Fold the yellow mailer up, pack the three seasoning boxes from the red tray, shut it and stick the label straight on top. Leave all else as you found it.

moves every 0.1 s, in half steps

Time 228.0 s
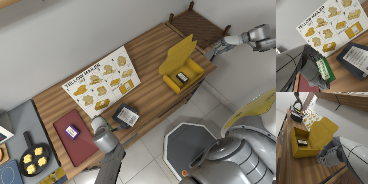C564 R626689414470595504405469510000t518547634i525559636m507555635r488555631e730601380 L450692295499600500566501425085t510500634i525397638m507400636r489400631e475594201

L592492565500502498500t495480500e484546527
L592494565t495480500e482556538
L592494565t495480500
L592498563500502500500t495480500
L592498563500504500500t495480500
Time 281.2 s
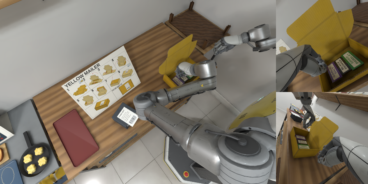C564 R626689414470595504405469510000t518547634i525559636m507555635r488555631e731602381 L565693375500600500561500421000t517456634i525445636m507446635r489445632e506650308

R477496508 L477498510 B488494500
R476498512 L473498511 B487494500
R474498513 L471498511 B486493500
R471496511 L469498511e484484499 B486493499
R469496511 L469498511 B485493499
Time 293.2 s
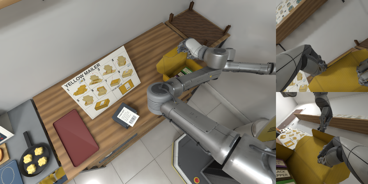C564 R582693411423563513439422515000t518547634i525559636m507555635r488555631e711668362 L561663399468586540553551432000t518453633i526446636m507447635r489449632e520629307

R553486515468512491500 L494562501514500510500t500497498i498504498m500502499e513532492
R552486518466512492500 L496562501514502510500t500496498e515530493
R546488519466514490500 L496564501514502510500t500496498e517534493
R542490519468514489500 L498560500512500508500t500495499m500500499r500496500e519534495
R540490520468512489500 L498538498507500505500t500494498i498505498
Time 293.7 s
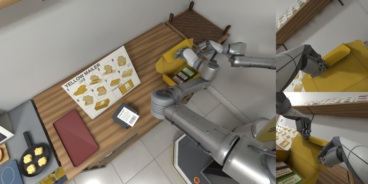C564 R595691415430571501436437544000t518547634i525559636m507555635r488555631e723659364 L559679400461578550548563439000t518454633i526445636m507447635r489448632e524637305

R538490520468512489500 L500516498t500493498i498506498
R534488519468514489500 Lt500492497i498507497m500502499
R532490519468514491500 Lt500491497i498508497
R530492521467512498500 Lt501490496i497509496
R528494522468512503500 L501496494t501490496m499503499
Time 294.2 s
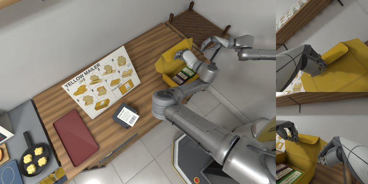C564 R604689420434574486439458567000t518547634i525559636m507555635r488555631e729648370 L560681400461577551547564439000t518452633i526444636m507446634r489445632e524638305

R526496522469512509500 L511474482495500497500t500497499i498505498m499501500
R526498522467512510500 L522450464490500491500t500501500i499503499m499500500
R526498522467512510500 L526444449489500486500t500501500i500503499e478484492
R522496521467514510500 L520452440490500479500e475490482
R518496519467514510500 L508460430492500477500m501500500e466498467
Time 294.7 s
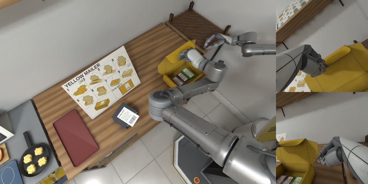C564 R610688426426562475449473582000t518547634i525559636m507555635r488555631e733641373 L564672393467582546551557435000t518454633i526444636m506447634r489445632e520636302

R511496516467512510500 L495470422494500475500e459504452
R504496511472514513500 L473486427501498471500e452512433
R496496511474516515500 L455496439509496468500e447516414
R483498517477518518500 L446504444514494465500e447516402
R471496529479520522500 L445506449514494463500e452514397
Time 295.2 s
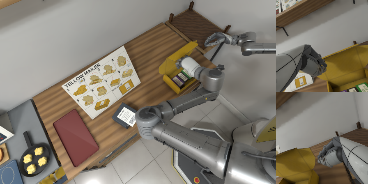C564 R611687430416545470463492592000t518547634i525559636m507555635r488555631e731643373 L559668376489588547565542436000t518454633i526444636m507447634r489445632e507639283

R459498535482522523500 L448512454514496463500e458512396
R456498538484520523500 L450512458514496465500e466510398
R470500523490514514500 L455512461516494465500e473508399
R489498508 L457514463516494465500e482506404
R500498498500502500500 L462516466516496465500
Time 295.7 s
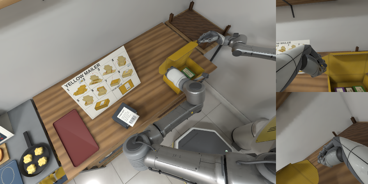C564 R602686439406526478477500597000t518547634i525559636m507555635r488555631e721656369 L547671366515580558579525444000t518454633i526444636m507447634r489445632e498641257

L465516472517496467500
L462520480521496470500
L458524491527496471500i499502499e513526425
L452528504530498473500
L446530515528498473500t500500499e542556446
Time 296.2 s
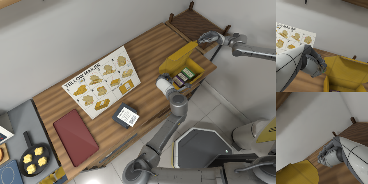C564 R602686439406526478478500597000t518547634i525559636m507555635r488555631e721656369 L536676362535559573586510450000t518454633i526444636m507447634r489445632e500646236

L442534526528498473500e570586458
L439536535530496475500e597610473
L438540541530496475500t500499500e624624499
L440540543526494475500e632618524
L462528527517494483500
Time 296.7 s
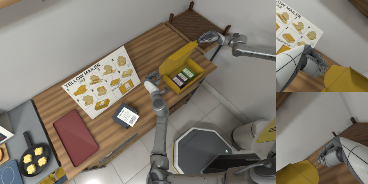C564 R602686439406526478478500597000t518547634i525559636m507555635r488555631e721656369 L521684373545530584588501453000t518455633i525444635m507447634r489445632e523672231

L486510511
hold
L502498498
hold
hold
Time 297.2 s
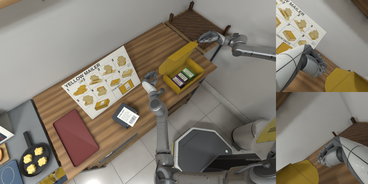C564 R602686439406526478478500597000t518547634i525559636m507555635r488555631e721657369 L520686374544526586589500455000t518455633i525444635m507447634r489445632e529676233

hold
R499496496 L498496498
hold
hold
hold
hold
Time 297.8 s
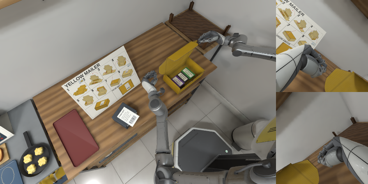C564 R602686439406526478478500597000t518547634i525559636m507555635r488555631e721657368 L519686374544526586589500455000t518455633i525444635m507447634r489445632e529676233

hold
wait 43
R479498485 L518498509
R463498476 L534498521
R465498475 L532498521
R479496481 L523498514
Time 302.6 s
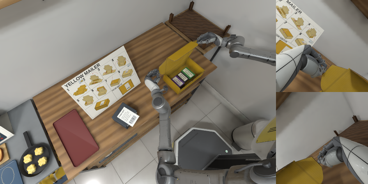C564 R597686435406526478477500597000t518547634i525559636m507555635r488555631e717663365 L524686377544526586589500455000t518455633i525444635m507447634r489445632e531677236

R496496478t500503499 L518498499
R509496470t501513495i498491497m500495498 L524496486t501497499i499506499m500503500r500504500
R516496463t502523489i497484493m499491496 L529498477
R516498461t503527486i496480491m499490495 L532500472t501496499i498508497
R515500459t504518490i497484493m499493496 L534502474t501495499
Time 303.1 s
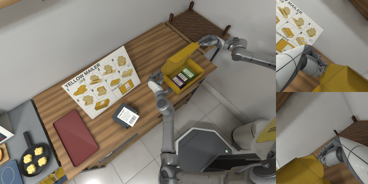C564 R600686429406527479478500598000t519555632i524562636m506550634r488555631e720666358 L529686374543526586589500455000t518454633i526445636m507447636r489449632e534679232

R513502457t502508495i499487495m500499499 L538504475t500494499i498507498e521508480
R508504452t500501498i501490497m500502501 L545504480t500494499e524510484
R501502445500498502500t499493501i499496499m501504502 L552506485t500493498i498508497e531514489
R488502439m501503502r500498500 L558504496t500493498m499504498e533518502
R473500438t500500501i499495498m500501501r500496500 L562502508t500493497e535518514
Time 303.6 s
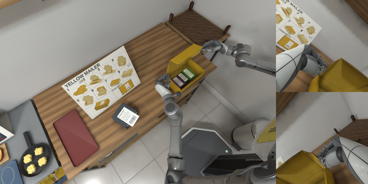C564 R602687417406526479478500597000t519552631i525561636m506550633r488555631e722671347 L540686369544526586589500455000t518453633i525446636m507447636r489449632e541682228

R458500442t500502500i499494498 L563502526t500496498i498505498m499503498e534518531
R454500455t500500501i499496499m500502501 L552500532t500496499m500502499e529514538
R487496494t498492502i500502500m501509502r500507501 L506496509t499503500i500498500m501494500r500492501e498500511
R524492532500496500500t496477503i500511500m501519503r500518502 L460494478500502500500t497516501i501487501m501483501r499478502e462482480
R535492549502488498500t495468502i502522500m501532504r500528501 L438494472498510502500t496524501i502477500m500476501r500469501
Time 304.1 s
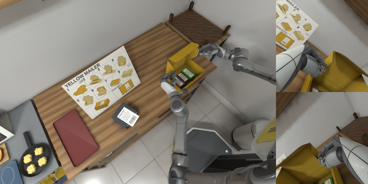C564 R597686413406526478477500597000t518545633i526564636m507558634r488560632e719675343 L546686372544526586589500455001t517458634i525441636m507441635r489439633e543683231

R527494548501480496500t496473501i499517500m500522501r500520499 L440496482498520502500t496523500i500475499m499478500r500480500
R514498548501476496500t498487500i499510499m499515499r500509498 L444498495496524503500i499484499m499486500r500493498
R506500550501476496500m499505499r500506499 L448500503496524503500i498494499m500493499r500497498
R501498551503478493500 L453498510496524503500
R496496549503478493500 L460498517494524503500m500499500
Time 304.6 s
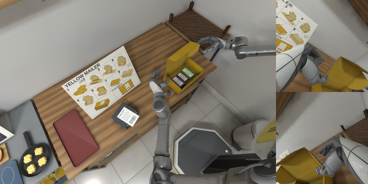C564 R600686425413529460458500591047t513519634i525582635m506583636r488582631e724639380 L532686371559529575578500438047t513481634i525417635m506418635r489418631e522670231

R490488536501476494500m500499500 L469488522494524501500
R484480523497476492500 L479482522494524499500
R478476516496476490500 L486478523491524497500
R478476514496474490500 L488476522491524497500
R476478514497474492500 L488476522491524497500
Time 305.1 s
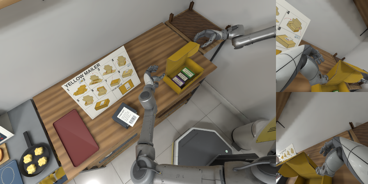C564 R598683431423532444442503582047t513519634i525582635m506582636r488583631e708617398 L528683377573532560565496424048t513481634i524417635m506417635r489417631e504653242

R478480512495476493500 L490480522491522497500
R485486507 L492486514496514499500
R496492501500494498500 L496492503
hold
L503496495500500502500
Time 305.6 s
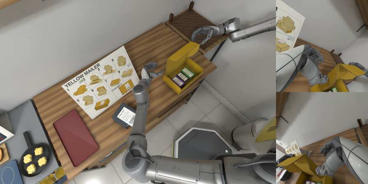C564 R594680433433533433432508573047t513519634i525582635m506582636r488583631e699612402 L526680380581533549554492416048t513481634i524417635m506417635r489417631e499644248

hold
hold
R498500498
R497500496 L500500498
hold
